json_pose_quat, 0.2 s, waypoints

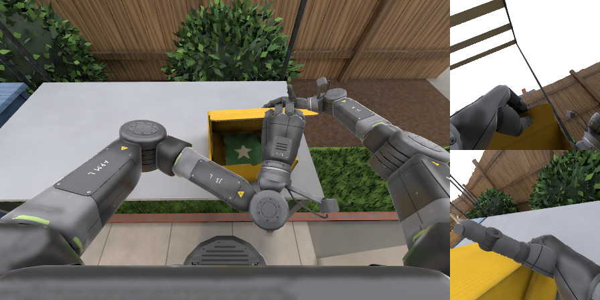R 587 -181 126, -37 82 -44, 93 33 -16, 76, tips 123 5 34, 21 96 126, 4 96 125, -12 96 122, -28 97 106. L 375 -158 336, 90 -31 -29, -31 -1 -95, 0, tips 15 -38 124, 21 -51 126, 4 -50 125, -13 -48 122, -28 -49 109. Base. Head 0 54. Camera 73 -3 631, 57 0 -82, 0 -100 0
{"right": {"position": [0.587, -0.181, 0.126], "rotation": [0.469, -0.523, -0.668, -0.245], "gripper": 0.076, "thumb": [0.123, 0.005, 0.034], "index": [0.021, 0.096, 0.126], "middle": [0.004, 0.096, 0.125], "ring": [-0.012, 0.096, 0.122], "little": [-0.028, 0.097, 0.106]}, "left": {"position": [0.375, -0.158, 0.336], "rotation": [0.319, -0.500, 0.629, -0.503], "gripper": 0.000, "thumb": [0.015, -0.038, 0.124], "index": [0.021, -0.051, 0.126], "middle": [0.004, -0.050, 0.125], "ring": [-0.013, -0.048, 0.122], "little": [-0.028, -0.049, 0.109]}, "base": [0.000, 0.000, 0.000], "head": [0.001, 0.949]}

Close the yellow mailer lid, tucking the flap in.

{"right": {"rotation": [0.467, -0.526, -0.666, -0.247], "thumb": [0.122, 0.005, 0.034], "ring": [-0.013, 0.096, 0.122]}, "left": {"position": [0.373, -0.158, 0.326], "rotation": [0.338, -0.484, 0.619, -0.518], "thumb": [0.018, -0.068, 0.109], "index": [0.019, -0.032, 0.117], "middle": [0.004, -0.043, 0.122], "ring": [-0.011, -0.042, 0.119], "little": [-0.028, -0.048, 0.109]}, "head": [0.002, 0.948]}
